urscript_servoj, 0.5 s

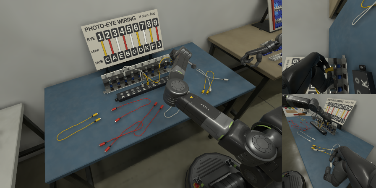R joints 96 77 -80 104 123 -65 -2, 431 -274 161, -27 39 -88, 82 57 0, 9, tips 17 30 107, 18 64 107, 7 44 74, -10 40 66, -21 39 60. L joints 102 23 -96 69 64 -46 -2, 721 106 139, 48 32 -82, -63 77 -7, 2, tips 17 -34 106, 18 -57 108, 7 -45 63, -10 -43 56, -22 -42 51. Torso joints 242. Base. Camera -7 620 785, 63 -23 -74, -40 -91 -6
servoj([1.6681, 1.3386, -1.3992, 1.8096, 2.1384, -1.1389, -0.0394]) # right
rq_move(231) # right
set_thumb([0.017, 0.030, 0.107]) # right
set_index([0.018, 0.064, 0.107]) # right
set_middle([0.007, 0.044, 0.074]) # right
set_ring([-0.010, 0.040, 0.066]) # right
set_little([-0.021, 0.039, 0.060]) # right
servoj([1.7800, 0.4069, -1.6821, 1.2040, 1.1118, -0.8017, -0.0378]) # left
rq_move(250) # left
set_thumb([0.017, -0.034, 0.106]) # left
set_index([0.018, -0.057, 0.108]) # left
set_middle([0.007, -0.045, 0.063]) # left
set_ring([-0.010, -0.043, 0.056]) # left
set_little([-0.022, -0.042, 0.051]) # left
set_torso([0.242])
set_base([0.000, 0.000, 0.0000])

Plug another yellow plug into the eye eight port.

servoj([1.6682, 1.3378, -1.3990, 1.8072, 2.1388, -1.1405, -0.0404]) # right
set_thumb([0.017, 0.029, 0.106]) # right
set_index([0.018, 0.065, 0.107]) # right
set_little([-0.022, 0.039, 0.060]) # right
servoj([1.7459, 0.5074, -1.7524, 1.2128, 0.7751, -0.4048, -0.1918]) # left
rq_move(255) # left
set_thumb([0.019, -0.044, 0.102]) # left
set_index([0.020, -0.047, 0.102]) # left
set_ring([-0.010, -0.043, 0.055]) # left
